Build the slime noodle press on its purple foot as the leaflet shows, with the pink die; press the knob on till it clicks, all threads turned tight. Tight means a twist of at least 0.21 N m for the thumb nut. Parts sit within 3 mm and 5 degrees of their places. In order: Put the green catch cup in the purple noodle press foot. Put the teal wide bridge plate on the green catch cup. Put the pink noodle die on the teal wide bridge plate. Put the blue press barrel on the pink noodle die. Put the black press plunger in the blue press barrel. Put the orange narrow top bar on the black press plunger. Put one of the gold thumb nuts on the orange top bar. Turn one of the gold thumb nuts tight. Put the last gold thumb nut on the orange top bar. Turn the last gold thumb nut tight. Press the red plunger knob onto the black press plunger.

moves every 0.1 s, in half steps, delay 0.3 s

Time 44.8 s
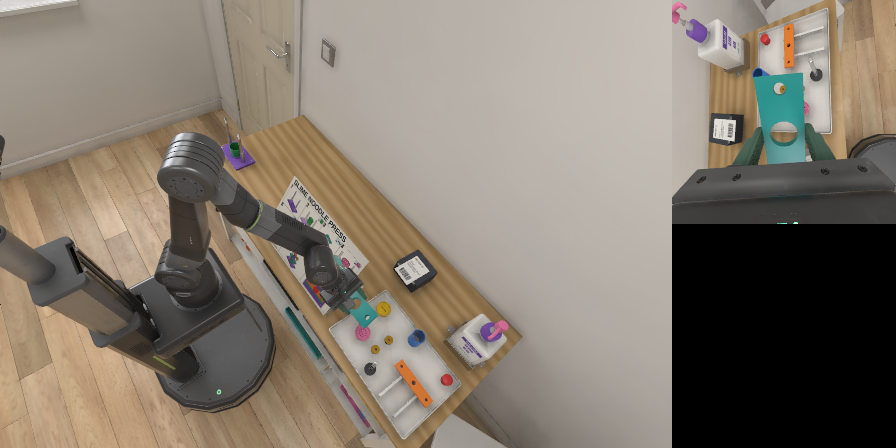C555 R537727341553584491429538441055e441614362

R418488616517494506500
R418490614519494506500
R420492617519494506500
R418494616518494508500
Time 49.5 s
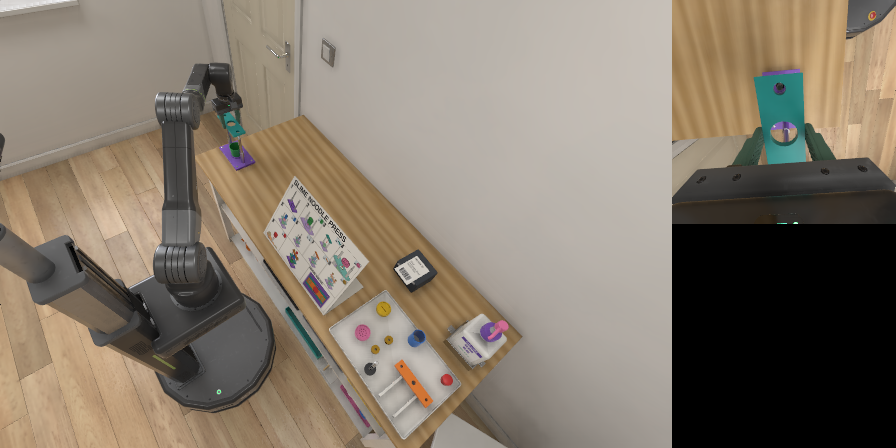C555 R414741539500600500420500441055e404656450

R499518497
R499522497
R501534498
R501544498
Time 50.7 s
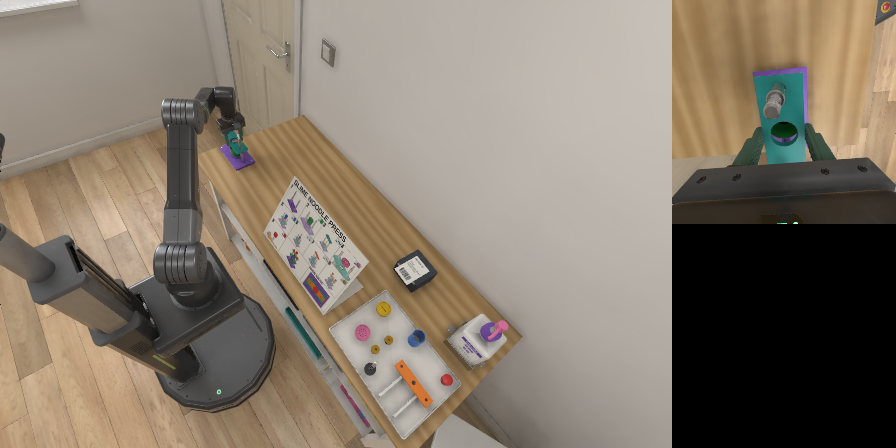C555 R414765539500600500420500441055e404666456

hold
R501502498500500500511
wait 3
R499500497
hold
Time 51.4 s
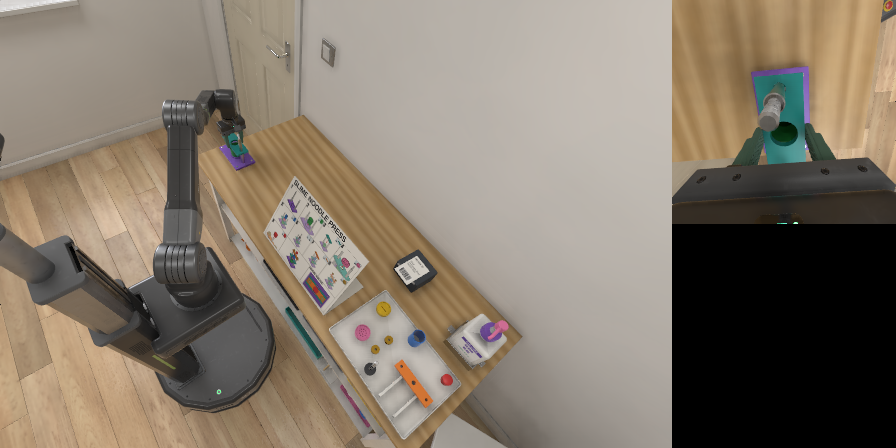C555 R414767539500600500420500441055e404666457

hold
hold
R501472498
R501442498
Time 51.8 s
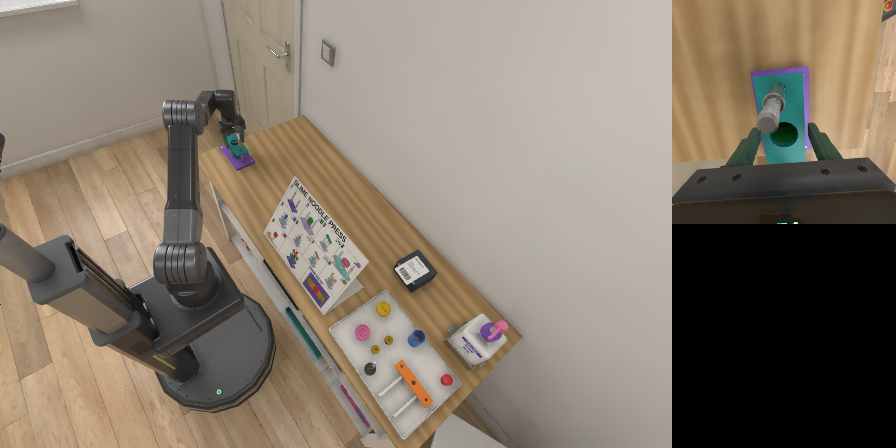C555 R414767539500600500420500441066e404666457

R501416498
R499406496
R502398494
R506402487
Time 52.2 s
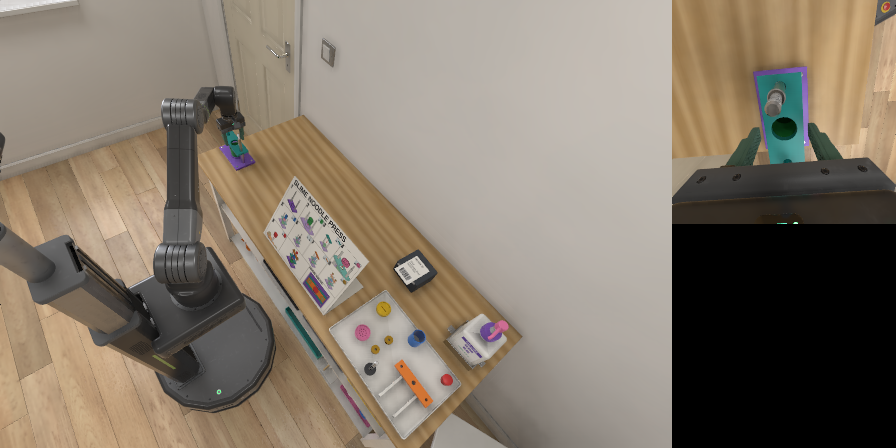C555 R414761539500600500420500441066e404663455

R523420457504500499500
R542444423511500497503
R557460403521500494500
R561472396528500492500
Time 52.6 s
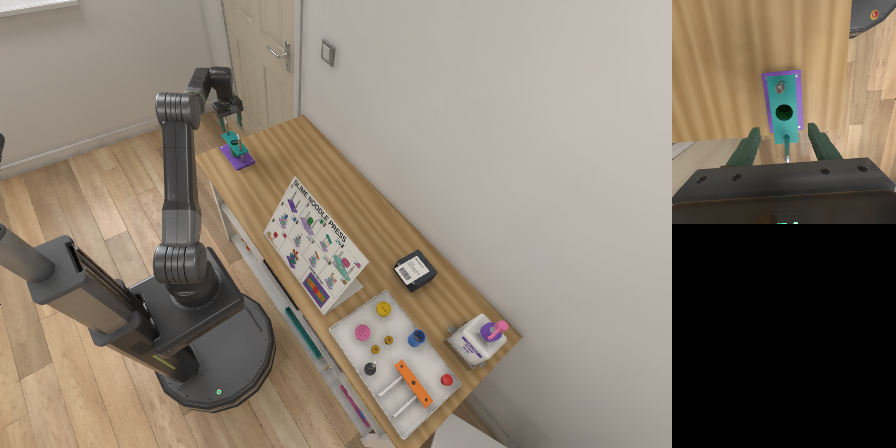C555 R414741538500600500420500441066e404654449

R564476395533500488500
R566478393535500482505
R564478393534502480500
R564478393532502481500
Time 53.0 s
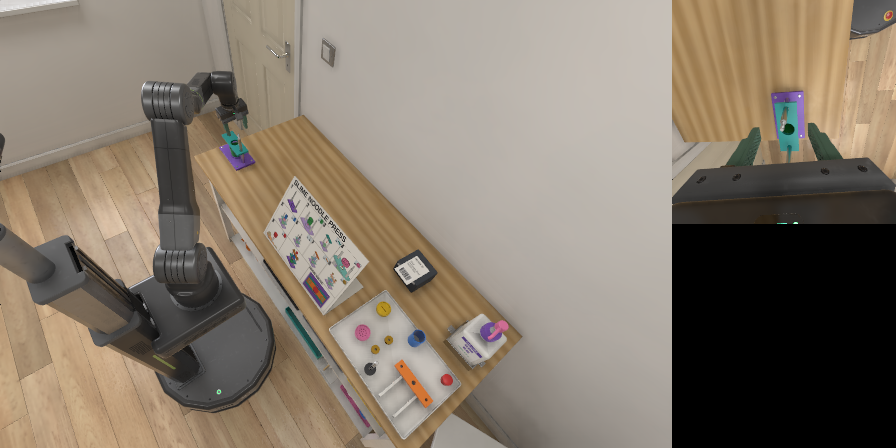C555 R427731516505598518420515442069e410627421

R565478391525500481500
R566478389517502480500
R564480386506502483500
R565482384496502486503
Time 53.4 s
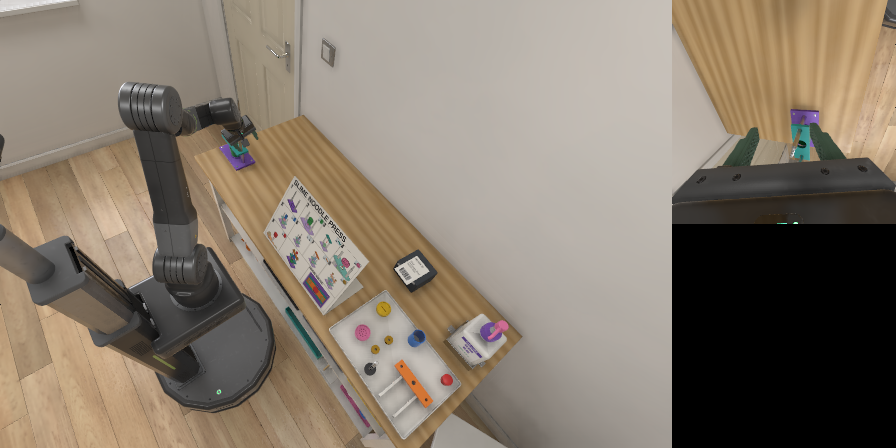C555 R440727496517590539423537448071e412617402

R565482384491504489500
R565482384487504489500
R565482384485504489500
R566484383485504487500
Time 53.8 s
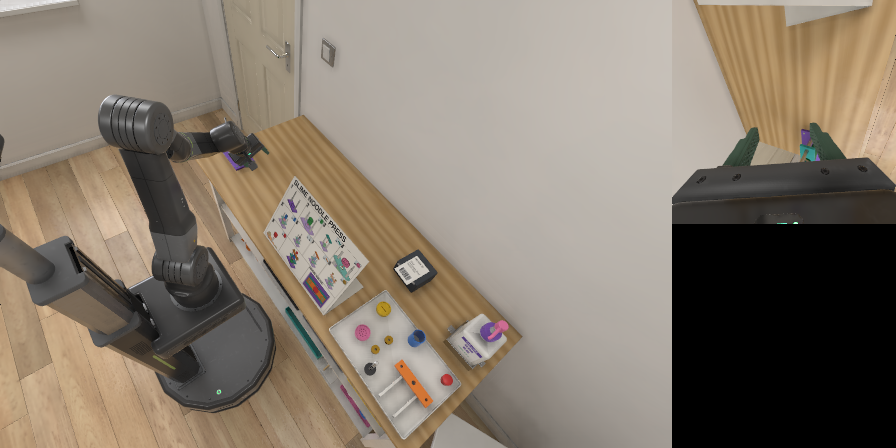C555 R454722471528585545428550451071e414611381

R566484383485504487500
R566482383483506488500
R566482383480506489500
R566484383478504489500
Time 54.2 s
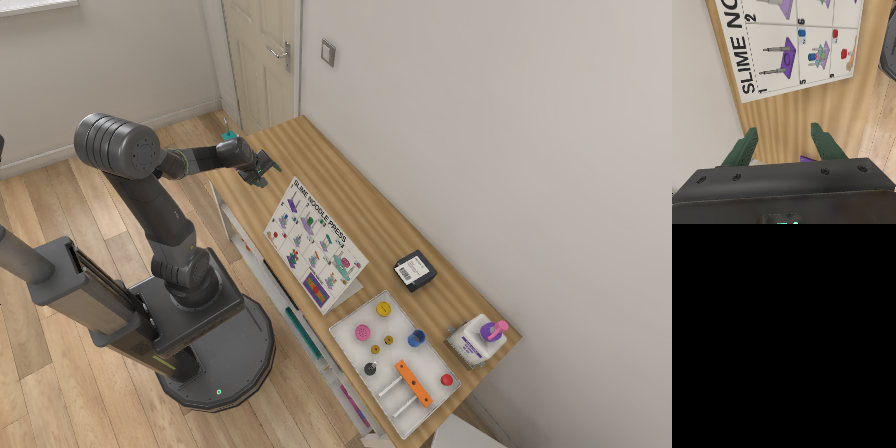C555 R468718446536586537431551448074e412609364

R566484383477504488500
R566484383476506490500
R566486383475506492500
R568488381475504494500
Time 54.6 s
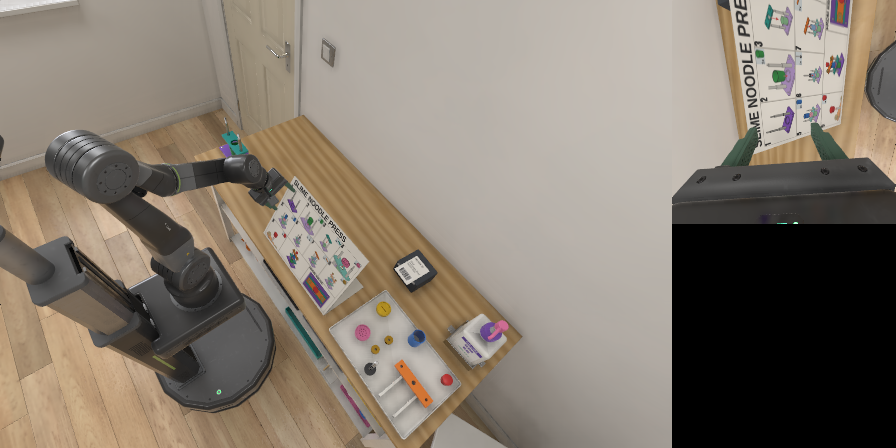C555 R483714417545586523434549443074e404610351

R569496384474502496500
R571504384473500498500
R576514388473500500500
R577522393473498500500
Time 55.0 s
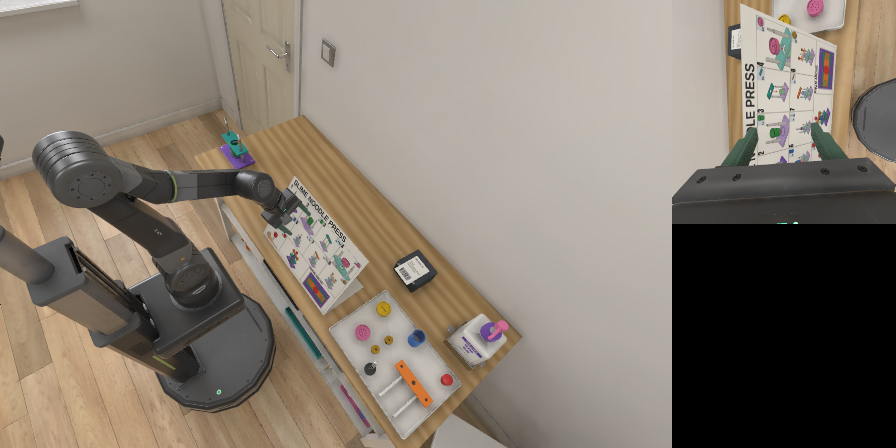C555 R496712395550586509435544438074e400610352

R579534400476496503500
R580544404479494508500
R580556410480492515500
R578564416485490520500
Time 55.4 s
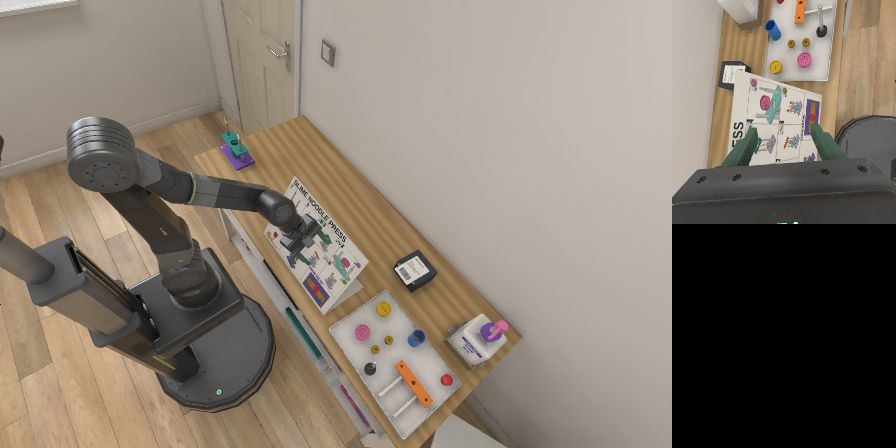C555 R513716368550586492437530429074e415609363

R577574426489488522500
R576582434491486520500
R577588443493484516500
R575592451492484510500
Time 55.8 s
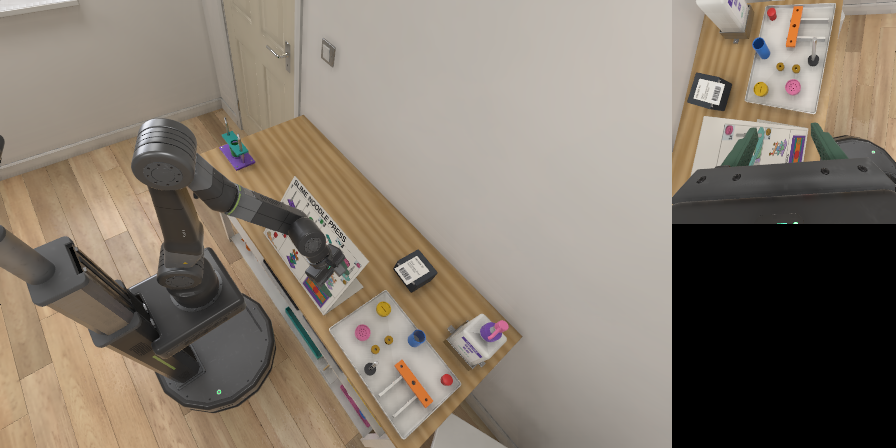C555 R530728349540590485440514421074e443614365

R568598459491484501500
R561600467490486497500
R545594477491490495500
R528586486494494494500
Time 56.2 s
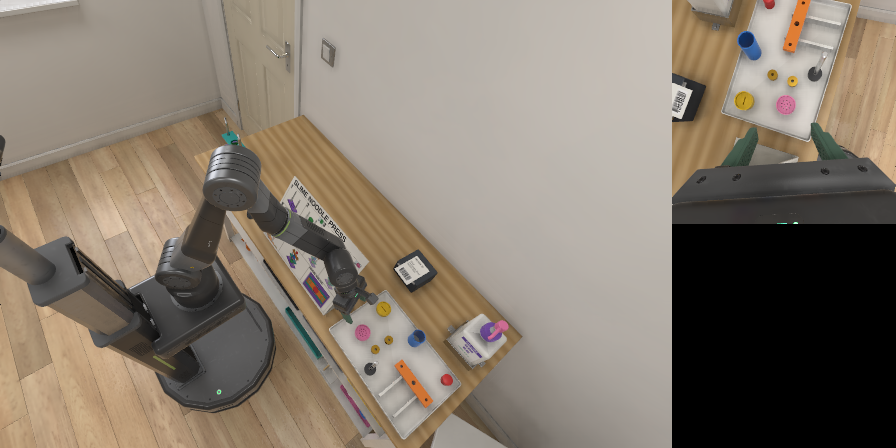C555 R546748336532593484448503414074e470627361

R513574494497496495500
R505560497
R503534499
R500512500
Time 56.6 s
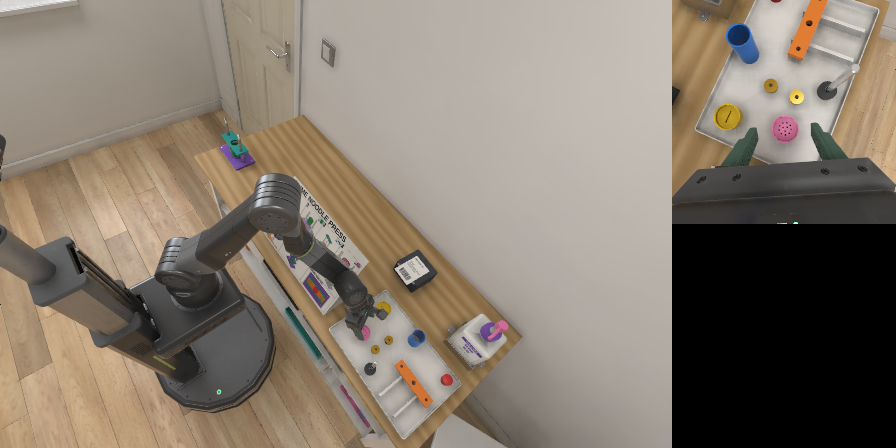C555 R554768332536591481454500411074e486639357

hold
hold
hold
hold
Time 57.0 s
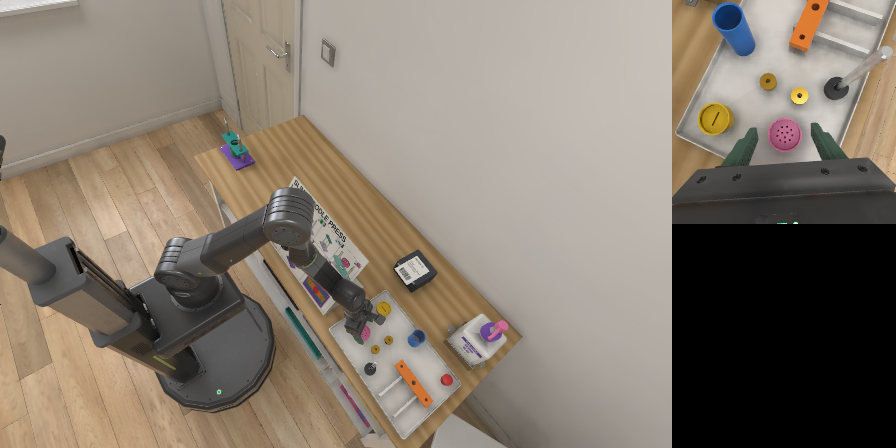C555 R555774332537591481455500411074e489642356

R497498501
R497498503
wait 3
R499516497
R499532496498500499500
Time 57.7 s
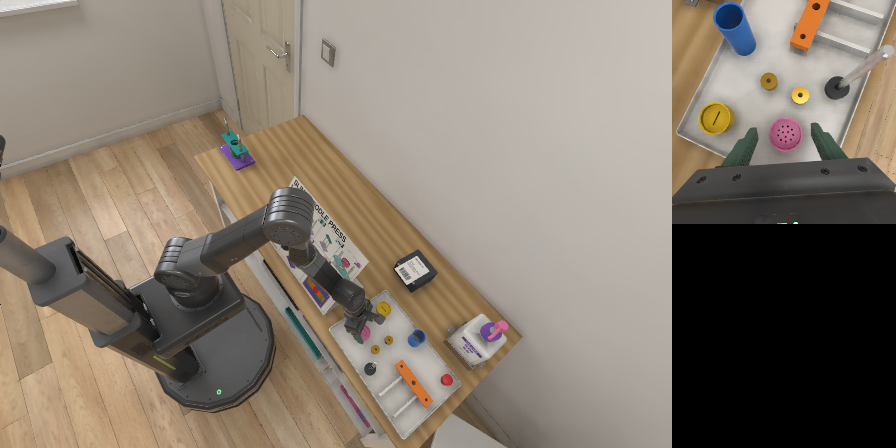C555 R555774332537591481455500411074e489642356

R501536498
R503528499
R500514500
R498502499
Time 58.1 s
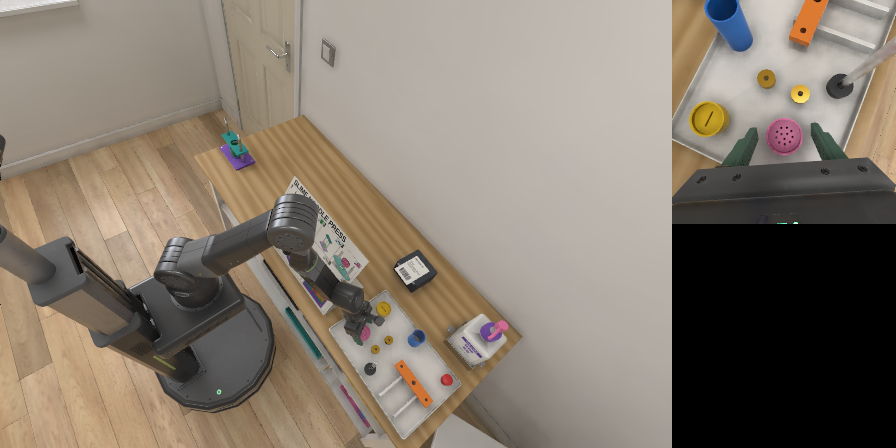C555 R555779331537591480455499411074e491645354

hold
R498498499502500501469
hold
hold
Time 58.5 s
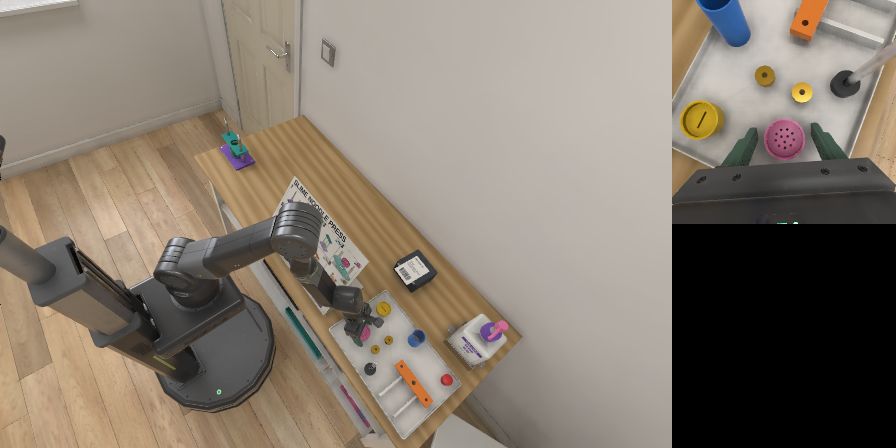C555 R556782331537591481455499411074e493648351

hold
hold
hold
R497494501
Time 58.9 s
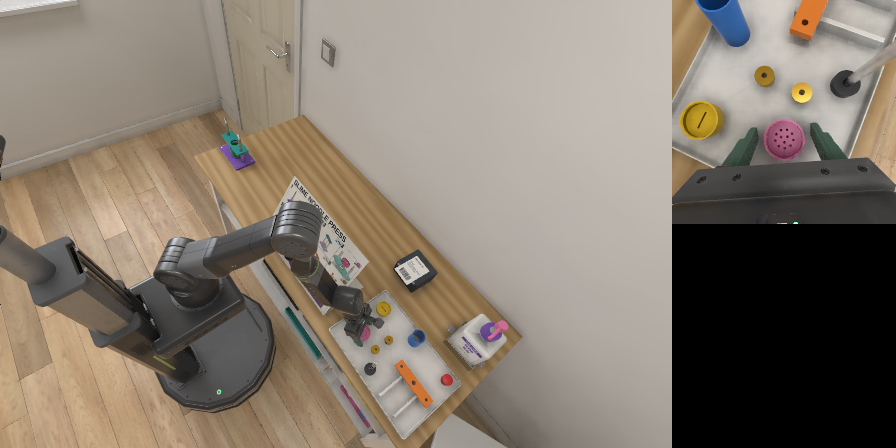C555 R556782331537591481455500411054e493648351

R498476499498500499500
R498456499
R497448501
R497452503500500500500
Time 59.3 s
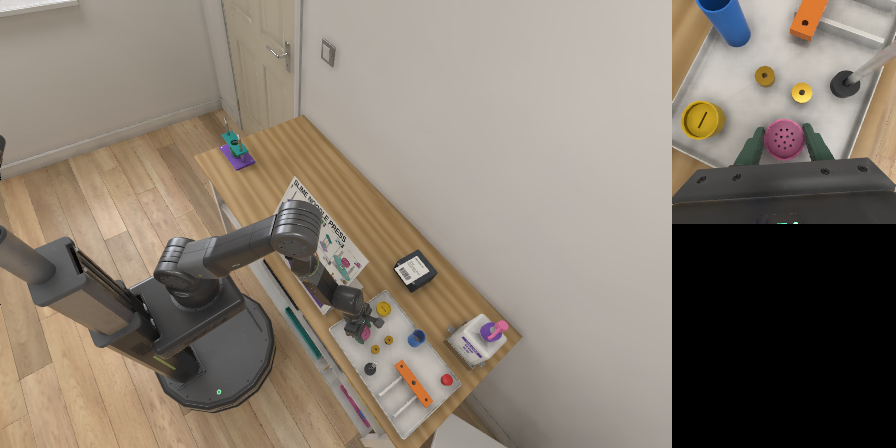C555 R556780331537591481455500411053e492646352

R496470501
R497488501
hold
hold
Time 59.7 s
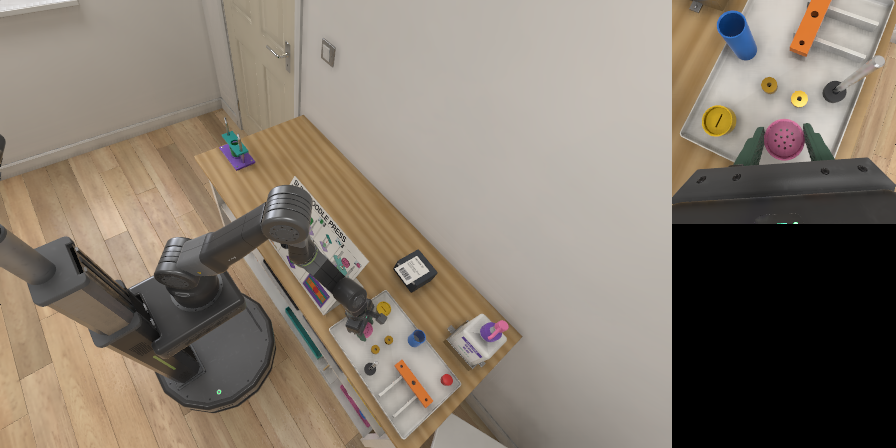C555 R556771331537591481455500411053e488641356

R498474499
R496448499
R492422504
R487406508499498502500
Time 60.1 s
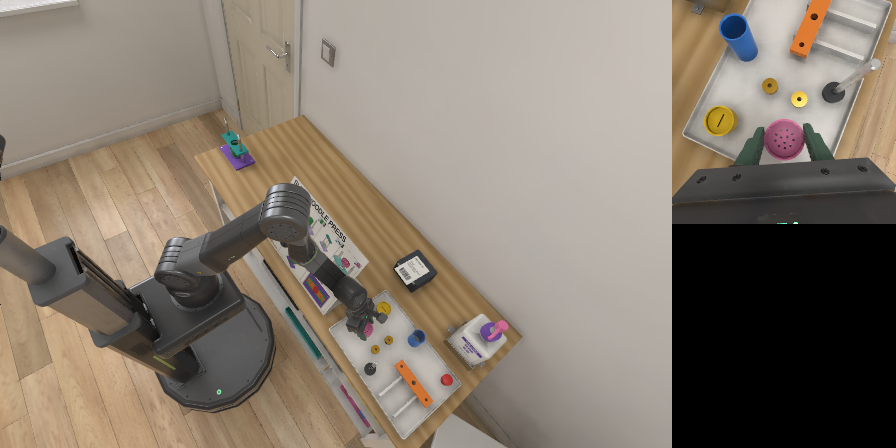C555 R556770331537591481455499411053e487640357

R472398520499494502500
R457402534499490502500
R438414547497486501500
R421428561496482501500
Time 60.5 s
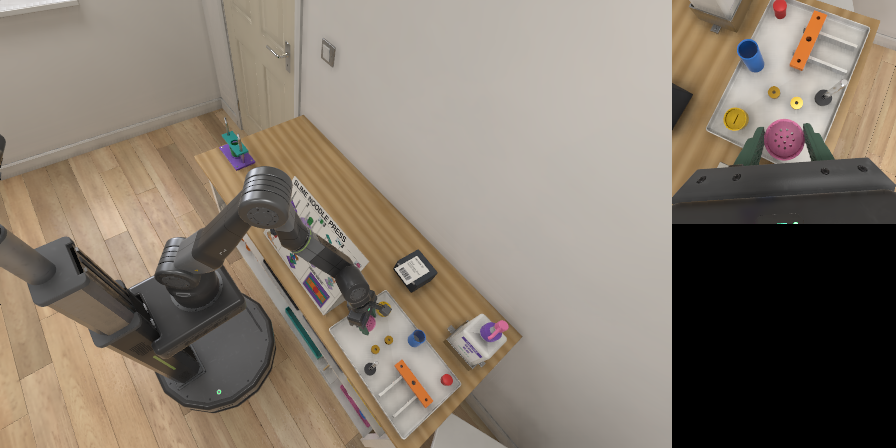C555 R553750333537591482457499410053e472628360

R413442568494480498500
R409454573492478498500
R409460578489480496500
R411464580489480494500
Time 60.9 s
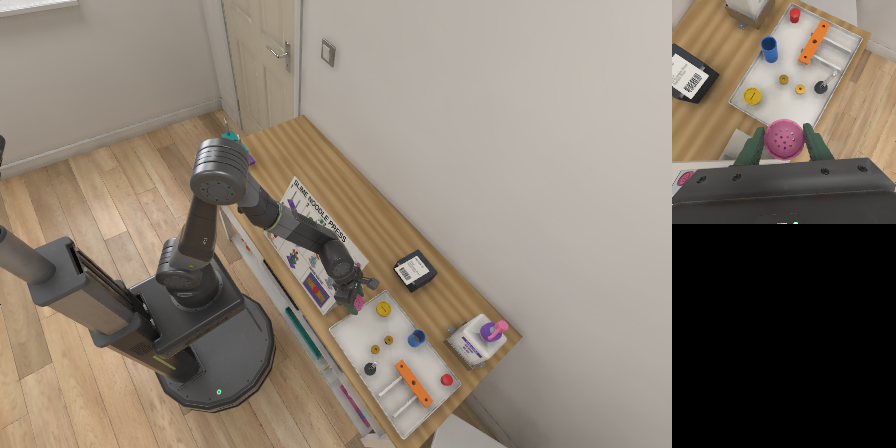C555 R540735344539591483467497406053e455619364

R411468585491480495500
R413470587493482496500
R414474590494482498500
R417480593498480499500
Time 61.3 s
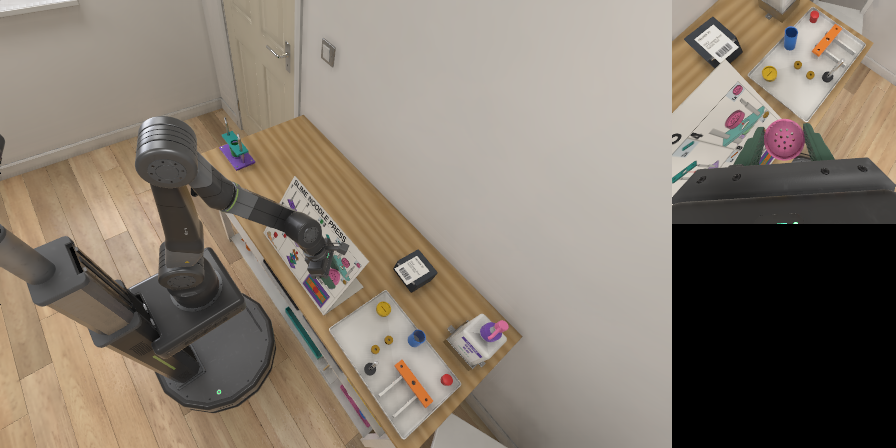C555 R518725363546587483483489402053e427610366

R418484597502480501500
R419486600506480500500
R422490603508482501500
R424494604510482501500
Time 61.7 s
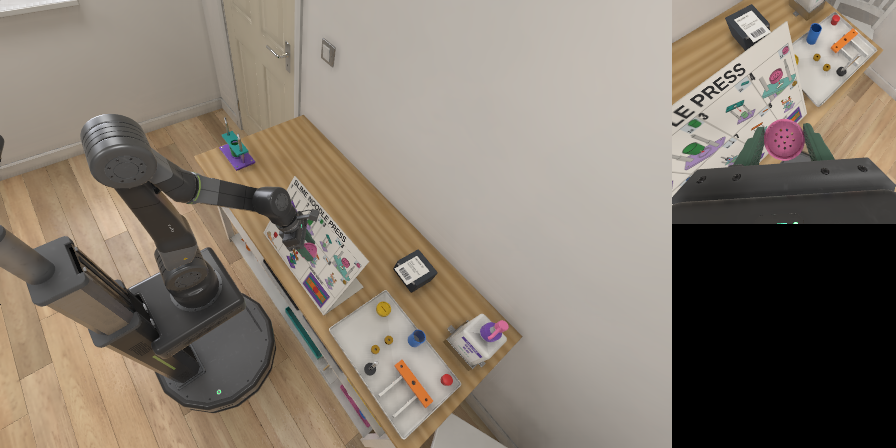C555 R500720383549586487497487401053e410609361

R425498606510482501500
R427502609510482501500
R428506611511482504500
R430510612511482504500
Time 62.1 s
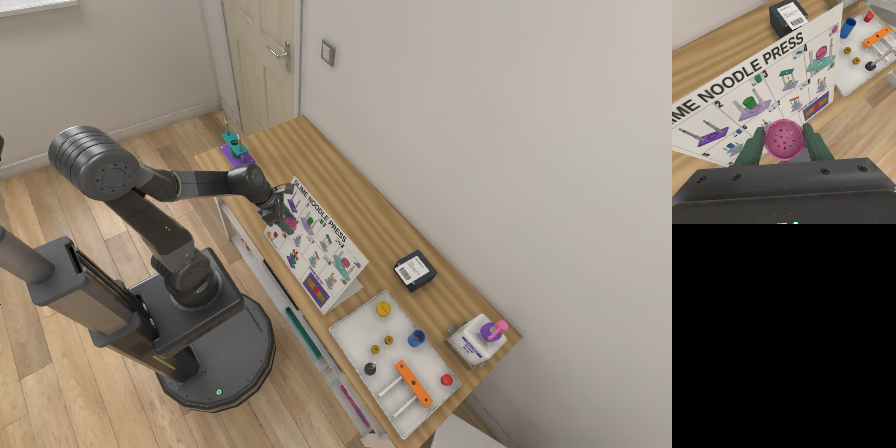C555 R483718405551586498510492401053e407609354

R430514612510484503500
R428516611510484503500
R428518611510484503500
R429520609508486502500
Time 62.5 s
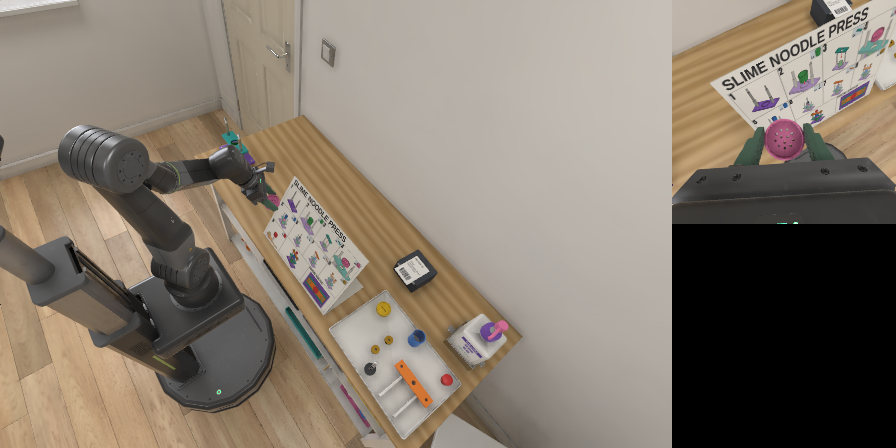C555 R468720429550586511522499403053e411609361

R430522610508486502500
R431522608506486502500
R430524605504486501500
R427526607504486499500
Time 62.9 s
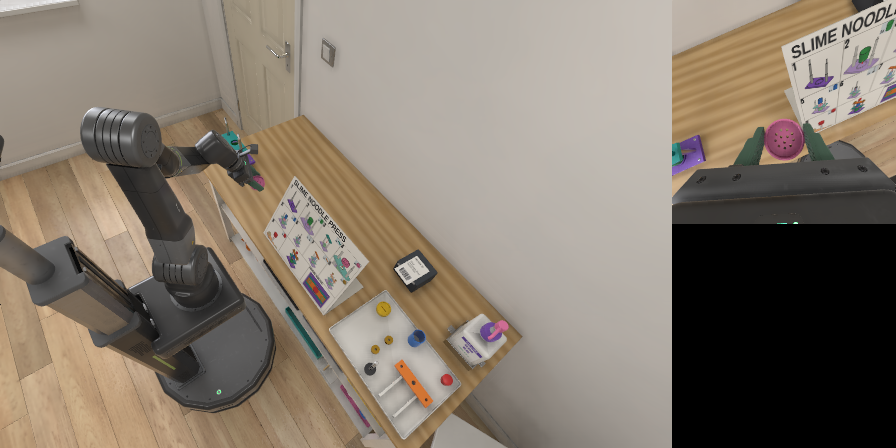C555 R454724450548586519531504405053e412610372

R428530605502486501500
R429532603499488502500
R429532603496488505500
R429534601494488504500
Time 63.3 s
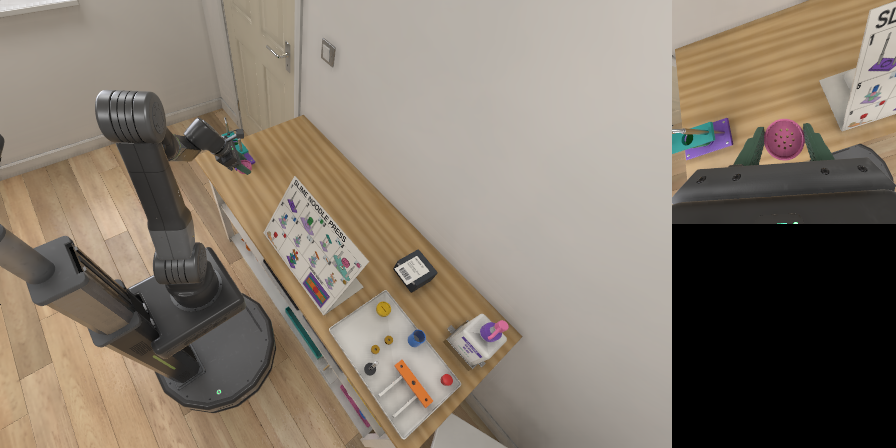C555 R439729472546585526541506409053e408613391

R430536597492488506500
R429538595492488506500
R429538595494488506500
R431538595494490506500
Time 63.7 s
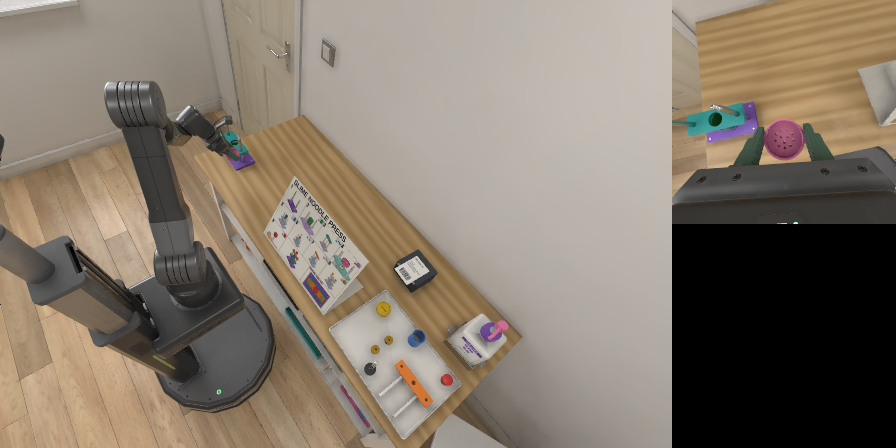C555 R424737495541587526548503413053e401621410

R442540593496490505500
R458542589497490503500
R485540577499492502500
R511536564
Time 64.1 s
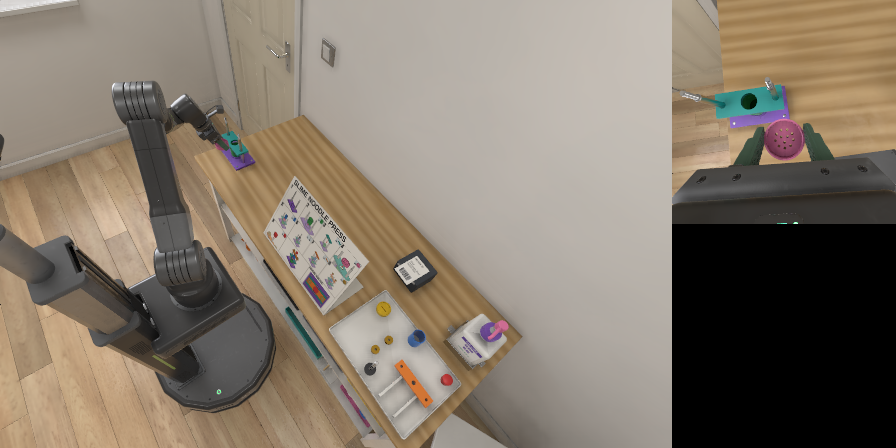C555 R408745516535591523555500417053e394634428

R531530552502498501500
R543528543
R543524535
R539518528
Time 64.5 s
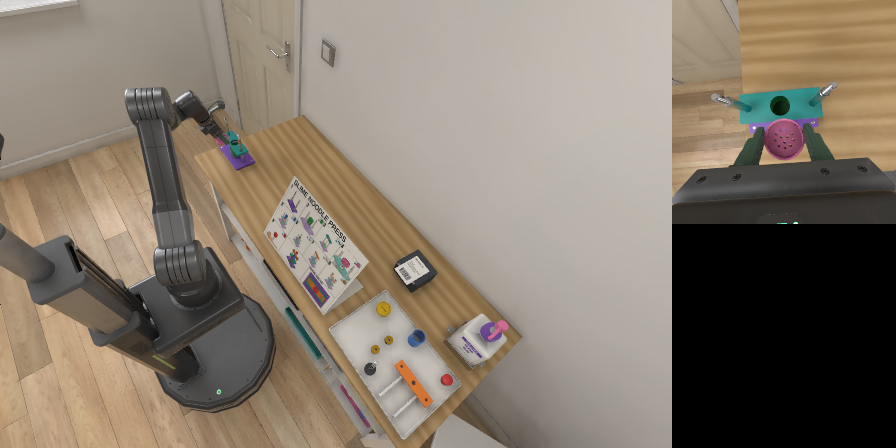C555 R407754532533591524559500419053e391647441

R523508514
R508502502
hold
hold
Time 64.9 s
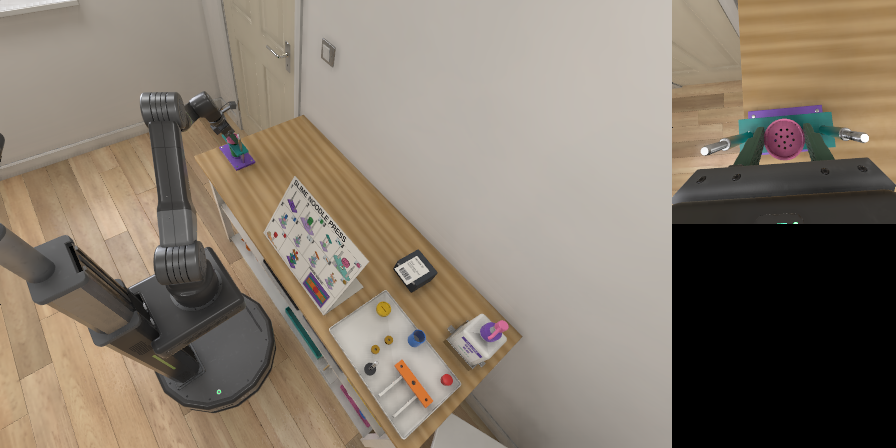C555 R416760540533591524559500419053e395655449

hold
hold
R501496496
hold
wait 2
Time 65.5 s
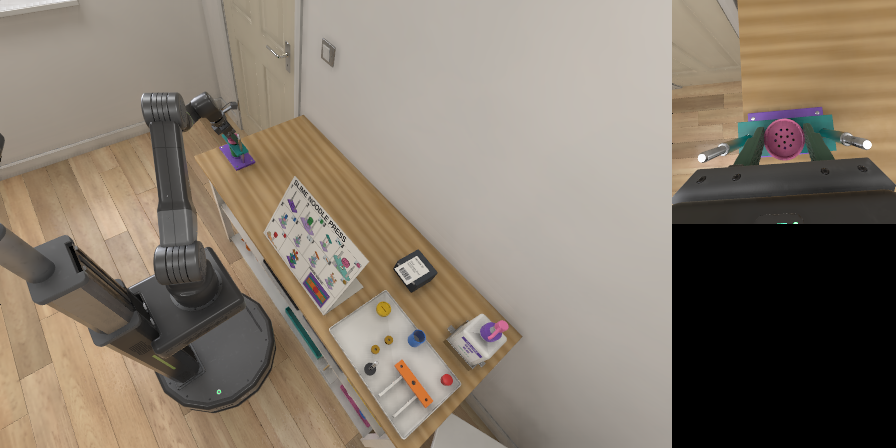C555 R415760540533591524559500419053e395656449

R499500497
R501504496
R501506496
R501508498
R501508498
R501508498
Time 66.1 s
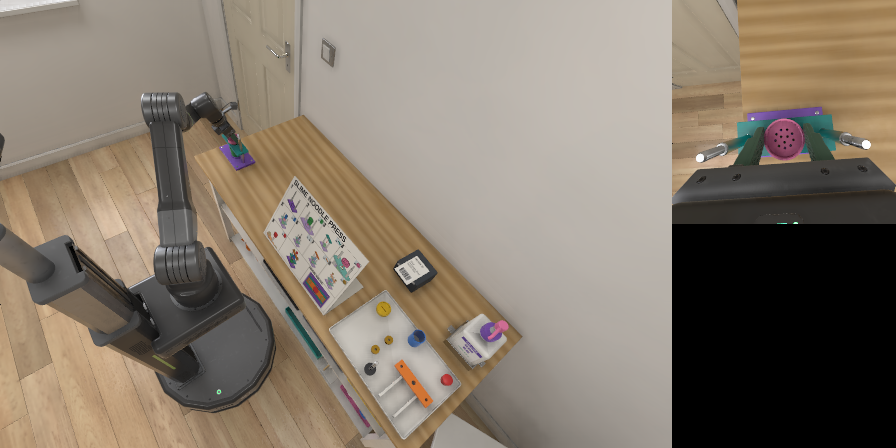C555 R416760540533591524559500419053e395656449

R501508498
R499508497
R499504497
hold
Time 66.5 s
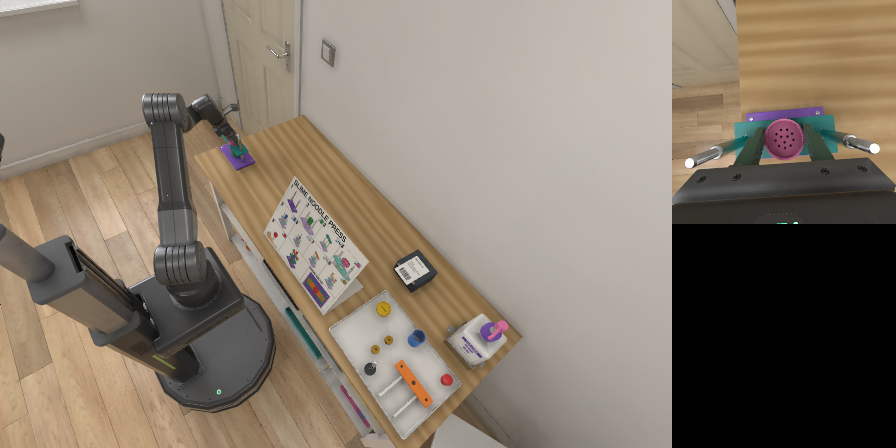C555 R416762540533591524559500419053e395657450

hold
R501498498500500500500
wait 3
R501498498500500500510
R501498498500500500508
hold
hold
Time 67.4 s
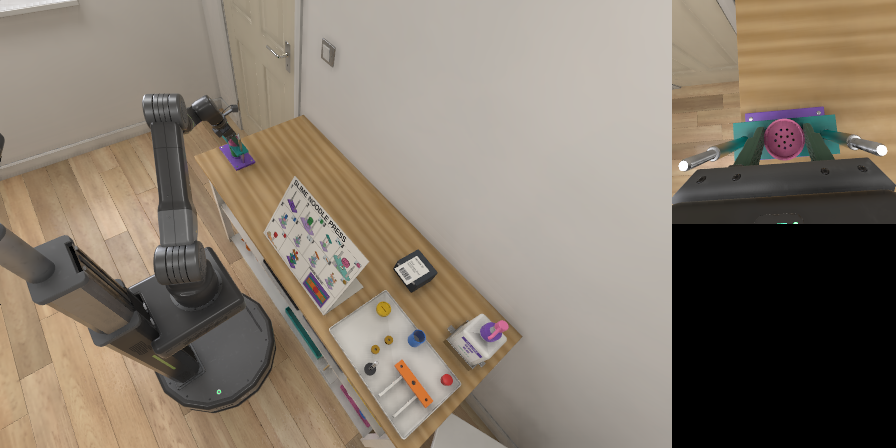C555 R416763540533591525559500419053e395657450

R499498497
hold
hold
hold
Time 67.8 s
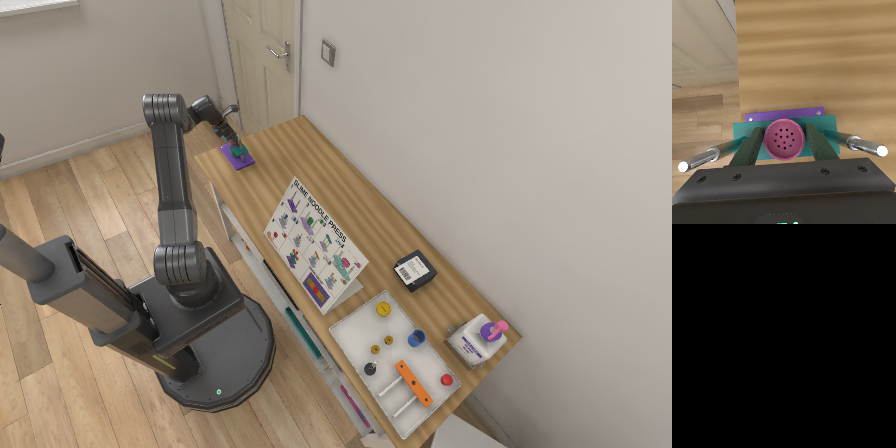C555 R416763540533591524559500419061e395657450

hold
R489480488
R476460477
R462442462
R460436449
R491434425501504498500
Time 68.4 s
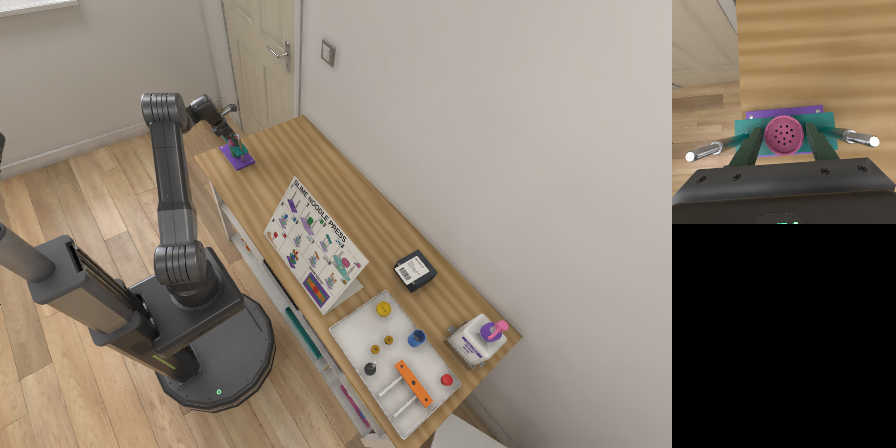C555 R413759538533591524559500419061e394654447

R530436407501506496500
R564446401504508495500
R583456401504508495503
R590460403504508493500
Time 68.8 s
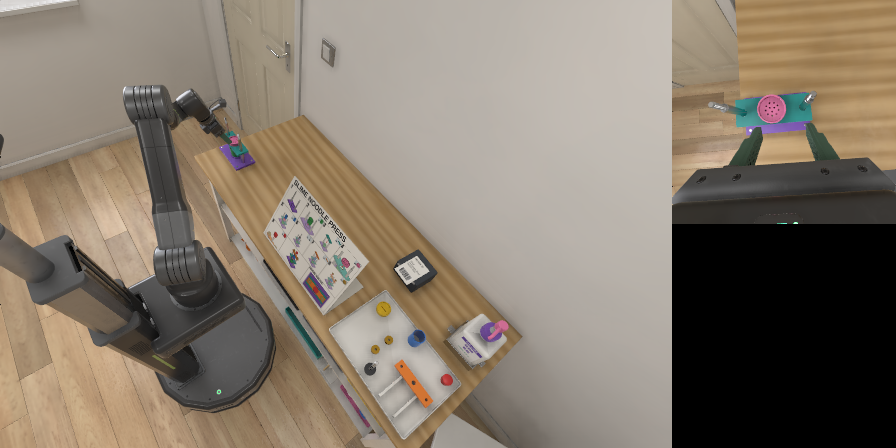C555 R410747526535591525558500418061e393643438

R590460405507508492500
R588460405507508492500
R589460403504508493500
R589460403504508495500
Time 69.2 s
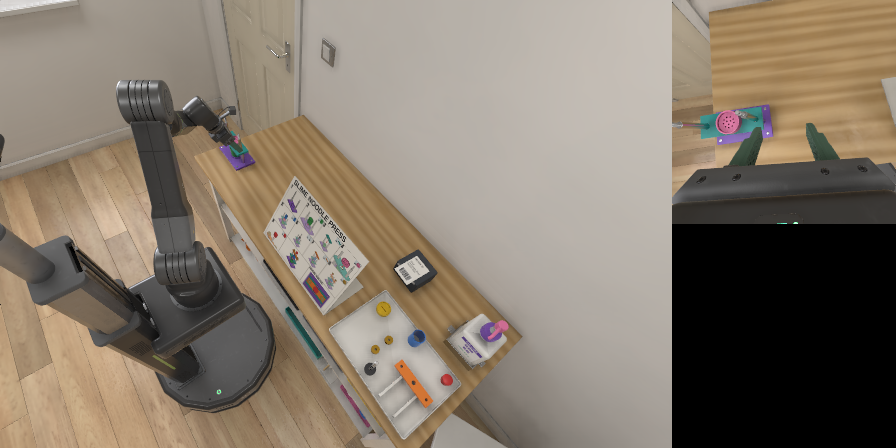C555 R430736502541587527553501415061e403625417

R589460403501510496500
R587462402499510497500
R587462402496510499500
R587460400494510498500
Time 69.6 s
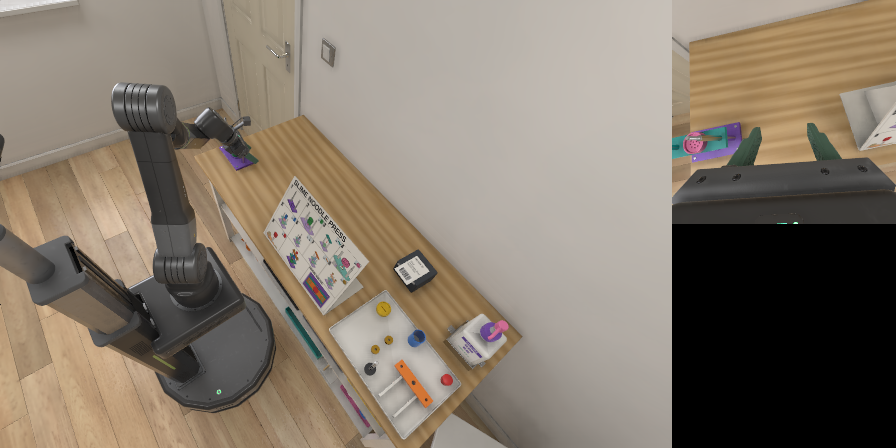C555 R447729483545585527548502412064e409618404

R587460400492510498503
R589462401492510498500
R589462403492510498500
R589462403492510498500
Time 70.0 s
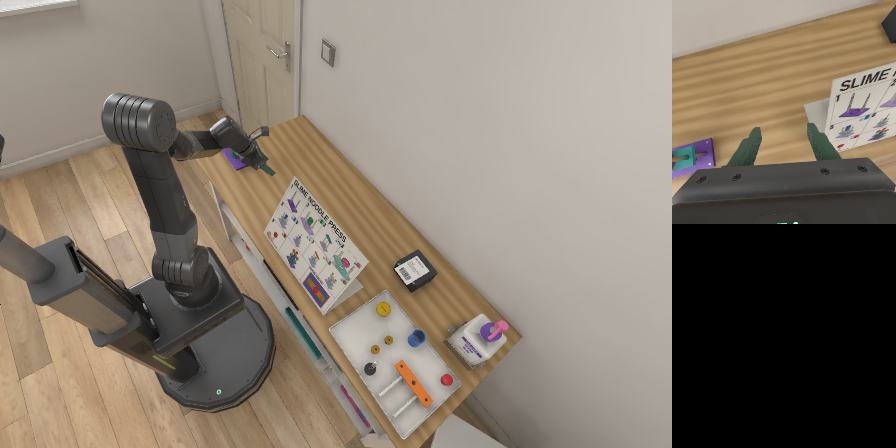C555 R468719459548585520541499409064e415611382

R589462403492512498500
R592462404492512498500
R596466405492512498500
R599470408492514498500
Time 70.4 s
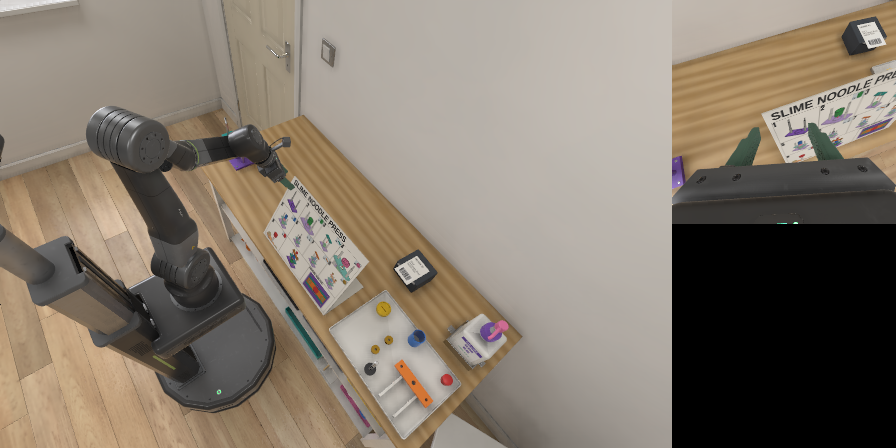C555 R485712440550586514535495407067e415610371

R603474411495516496500
R605478417497516497500
R609484418497516497500
R612490421497516497500
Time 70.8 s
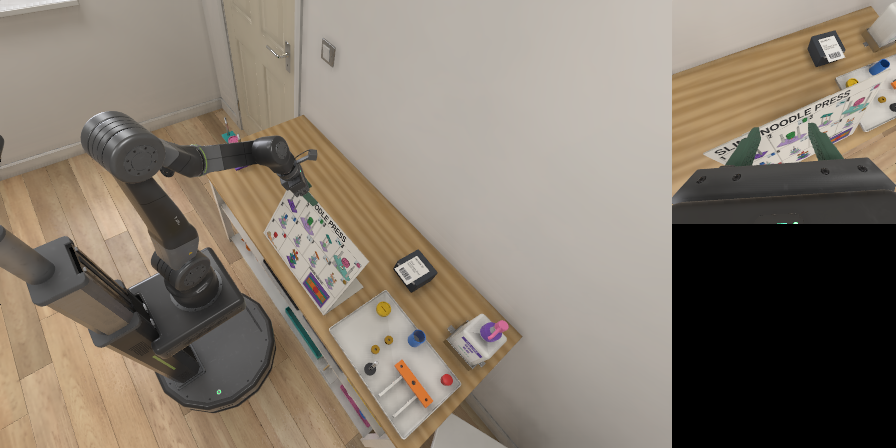C555 R508705417552585504525490404067e415609366

R612498421499516496500
R612510421501516496500
R610520420503518497500
R606530421504516495500
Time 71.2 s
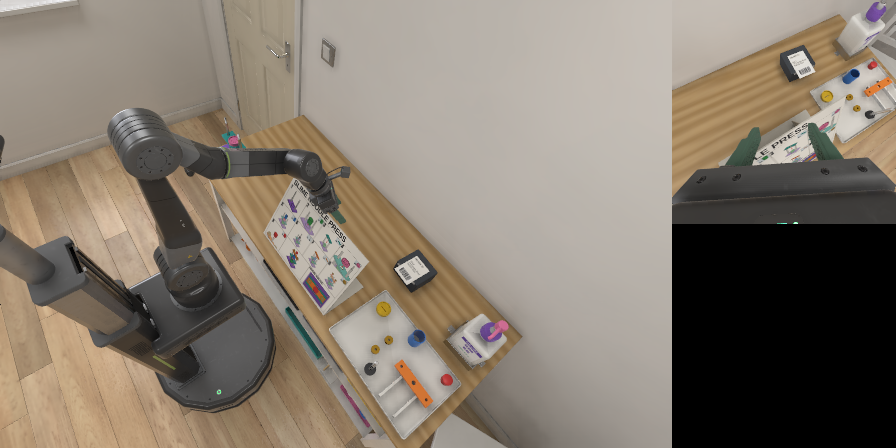C555 R532703400553585498513489401067e425611371

R600538419504514495500
R593548415503514497500
R587556413505514497500
R582562411506512496500
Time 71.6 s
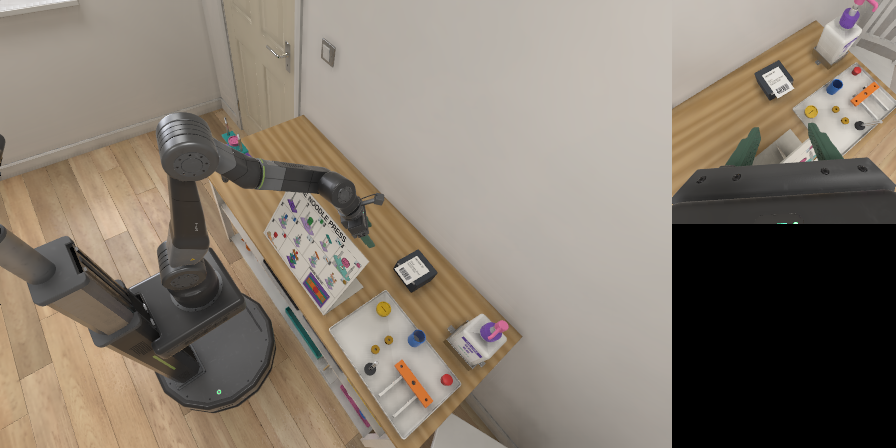C555 R552708384554584494503491400067e439613373

R574566408504510495500
R568570409503508497500
R563574409503508497500
R563576409503508497500
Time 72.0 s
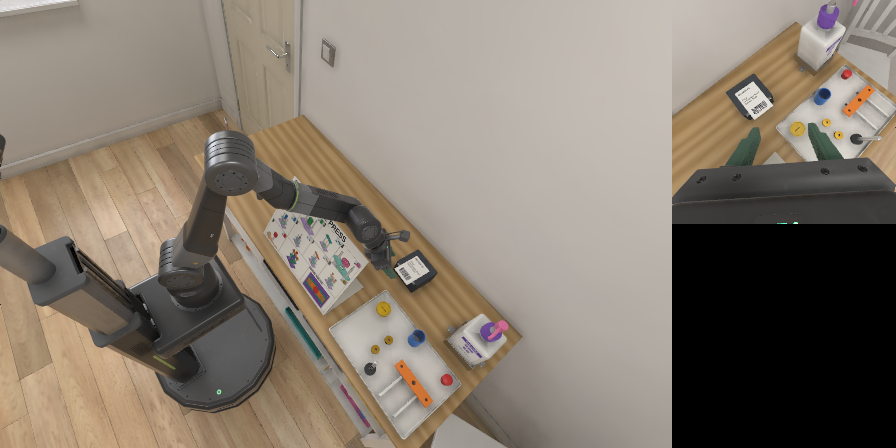C555 R570721365555583492493495400067e458621371

R561578410503508497500
R558582414502508494500
R551584422502506494500
R537584445501504496500
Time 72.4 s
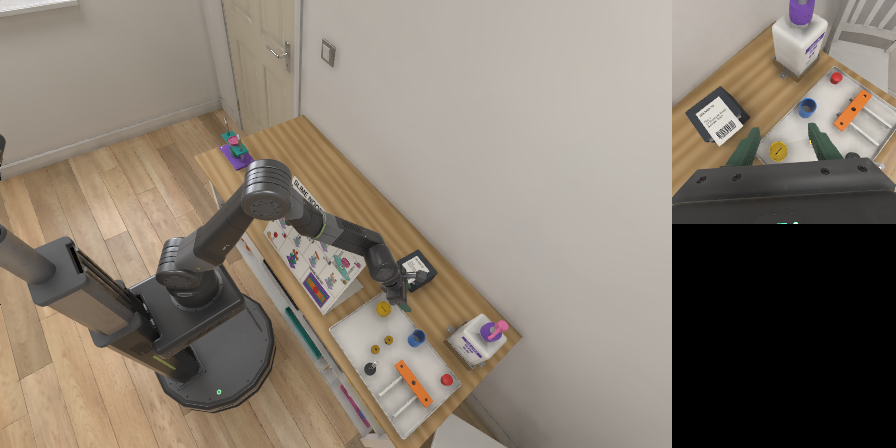C555 R584737344556583491487498401067e477631365

R522580465
R512572483
R504558493500502500500
R500534500
